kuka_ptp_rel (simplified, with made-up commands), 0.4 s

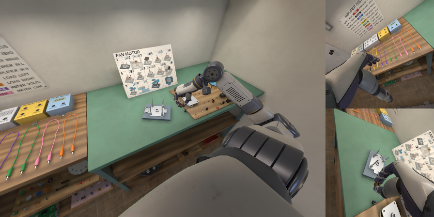R joints -15 62 33 125 86 -82 -15, 394 -377 118, -1 0 -100, 80 61 -1, 8, tips 15 35 125, 23 56 125, 7 59 126, -10 42 57, -22 41 51. L joints 89 97 -51 127 94 -89 31, 380 400 304, 0 0 -100, -100 0 0, 96, tips 15 12 123, 21 -106 124, 4 -106 125, -13 -107 122, -28 -104 102. Torso joints 619. Base. Camera 115 -47 531, 55 -40 -73, -59 -81 0

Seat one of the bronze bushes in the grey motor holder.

R: PTP_REL {A1 18.62, A2 12.49, A3 -25.71, A4 -2.60, A5 1.28, A6 11.89, A7 8.82}
R: GRIP(0.0)
R: SET_thumb({thumb_x 0.1, thumb_y 2.2, thumb_z -0.7})
R: SET_index({index_x 0.5, index_y -1.1, index_z -0.3})
R: SET_middle({middle_x -0.7, middle_y -1.3, middle_z -0.8})
R: SET_ring({ring_x 0.1, ring_y 0.5, ring_z -1.0})
L: PTP_REL {A1 0.00, A2 -0.10, A3 0.03, A4 -0.04, A5 -0.03, A6 -0.08, A7 0.04}
